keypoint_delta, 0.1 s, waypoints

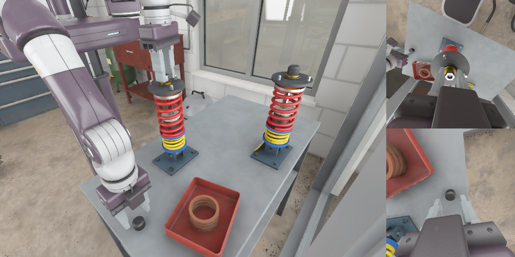R -159 423 257, -1 100 1, -67 0 -74, 47. L -83 172 502, 0 100 0, 50 0 86, 28. Base. Camera 479, -2 57 82, 100 4 0

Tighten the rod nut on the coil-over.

R500500500500500499501500499 L501499499468500506531500494
